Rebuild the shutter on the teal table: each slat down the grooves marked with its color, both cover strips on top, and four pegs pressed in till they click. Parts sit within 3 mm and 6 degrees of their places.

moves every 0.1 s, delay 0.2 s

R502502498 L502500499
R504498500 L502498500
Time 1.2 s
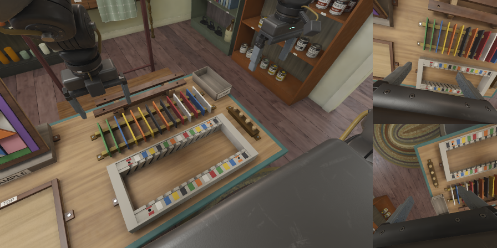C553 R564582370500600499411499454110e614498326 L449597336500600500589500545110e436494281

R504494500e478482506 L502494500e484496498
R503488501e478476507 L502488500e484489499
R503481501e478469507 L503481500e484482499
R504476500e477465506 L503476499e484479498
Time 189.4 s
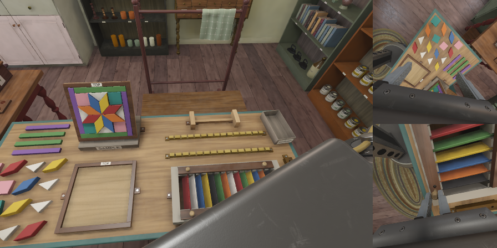C553 R599680292500600499493501600017e649567313 L330597305501600499445502584110e376520255

R493510497
R494512497
R498513496
R500514496
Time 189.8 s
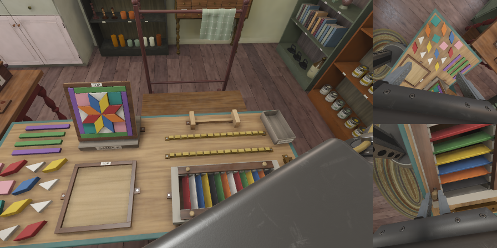C553 R597681293501600499493501600017e648568314 L330597305501600499445502584110e376520255

R501514495
R502513496
R501512496500502501510
R501510497500502501508 L515514487
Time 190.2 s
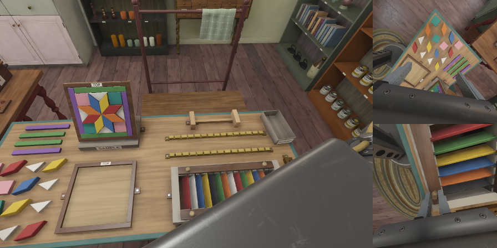C553 R597684292500600499493501600017e646571316 L330597305501600499445502584110e377520255

R501508496499501500500
hold
R502503494
R502498495499501501500
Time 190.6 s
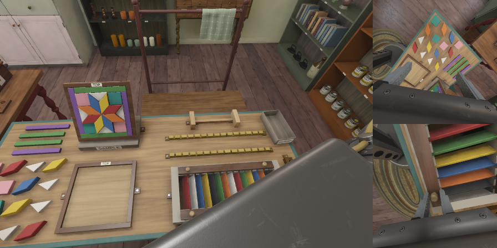C553 R596686293501600500493500600025e646573316 L330597305501600499445502584110e377520255

R501492496
R501493496
R501498497500501501500
hold
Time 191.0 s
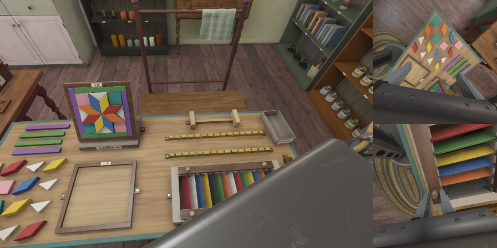C553 R597682293501600499493501600025e646571315 L330597305501600499445502584110e377520255

hold
hold
R500506496499501501475
hold
hold
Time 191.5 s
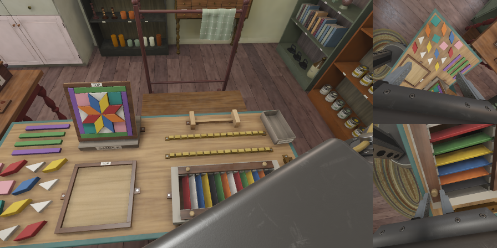C553 R597681293501600500493500600025e647569315 L330597305501600499445502584110e377520255

R500506497500500502500
hold
hold
R501506495
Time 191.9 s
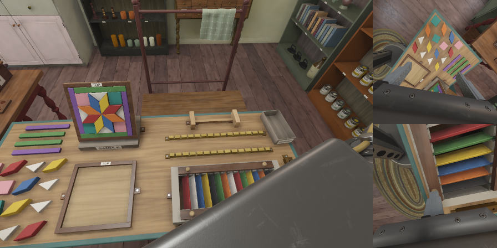C553 R597681293501600499493501600000e647569315 L330597305501600499445502584110e377520255

R501508496
R501511496
R501513495
R502515495499502500500
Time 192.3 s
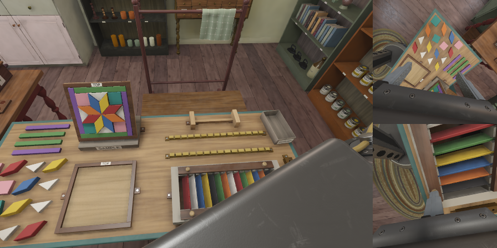C553 R597682293500600500493500600000e647570315 L330597305501600499445502584110e377520255

R503518494
R503520494
R503519494498500501500
R502518493
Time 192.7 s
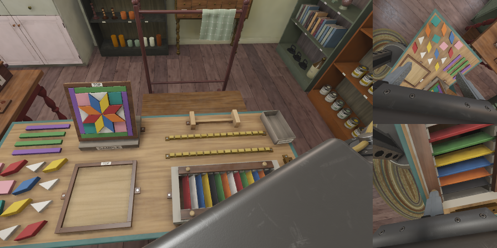C553 R597684293501600501494499600000e647572316 L330597305501600499445502584110e377520255

hold
hold
hold
R501504495
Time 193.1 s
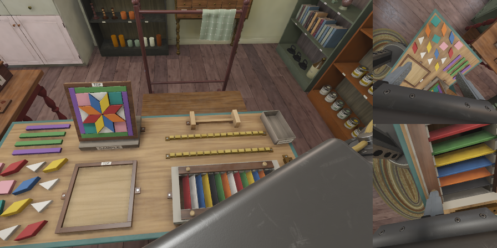C553 R597684294501600501494499600000e647572316 L330597305501600499445502584110e377520256

R500491501498500502500
R497485519499499503500
R495485539500499503540
R494490550500499502540
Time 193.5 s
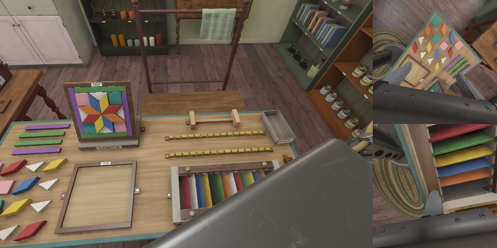C553 R596682293501600500493500600000e647570315 L330596305501600499445502584110e377520255

R495491553499499501540
R496489551499498501540
R497486550499499501529
R498485543
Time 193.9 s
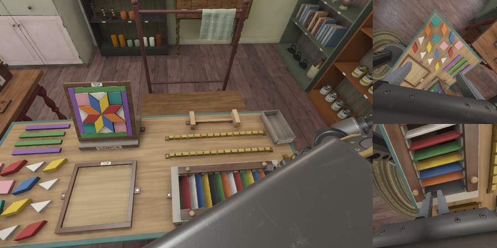C553 R596675311500600500493501600021e648563315 L330597305501600499445502584110e377520255

R498486536499500500500
R498492523
R499499512
hold
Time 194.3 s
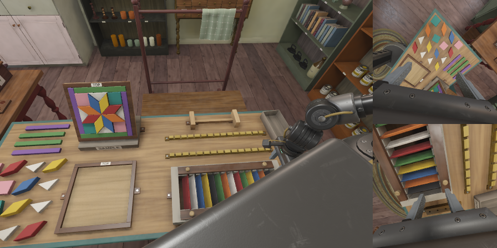C553 R594668329500600500493500600050e648560316 L330596305501600499445502584110e376520255

R501505499
hold
hold
R501505498
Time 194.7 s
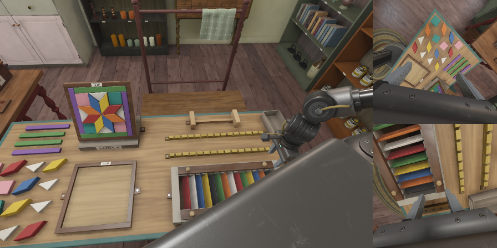C553 R594666332501600500493500600050e647560317 L330597305501600499445502584110e377520255

hold
hold
hold
hold
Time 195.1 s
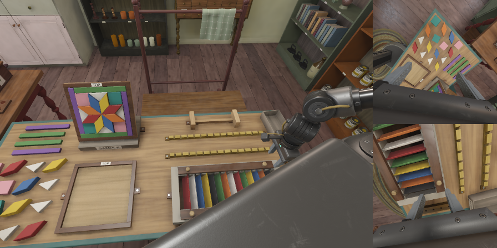C553 R594666332501600500493500600050e647560317 L330596305501600499445502584110e377520255

hold
hold
hold
hold
